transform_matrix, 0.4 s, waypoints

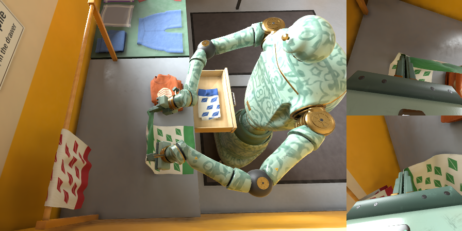R 684 3 1006, 82 -9 -57, -56 7 -82, 2. L 711 241 1010, 61 -14 -78, -16 -99 6, 2. Base. Camera 628 445 1896, -5 -41 -91, -99 13 -1
right matrix: -0.117 -0.562 0.819 0.684 -0.993 0.072 -0.093 0.003 -0.007 -0.824 -0.566 1.006; gripper: 0.002
left matrix: 0.775 -0.157 0.612 0.711 -0.086 -0.986 -0.143 0.241 0.626 0.058 -0.778 1.010; gripper: 0.002
base: 0.000 0.000 0.000

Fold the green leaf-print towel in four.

right matrix: -0.115 -0.595 0.795 0.649 -0.993 0.069 -0.092 0.012 0.000 -0.800 -0.599 0.992; gripper: 0.000
left matrix: 0.808 -0.152 0.570 0.680 -0.095 -0.987 -0.128 0.249 0.582 0.049 -0.812 0.996; gripper: 0.003
base: 0.000 0.000 -0.001
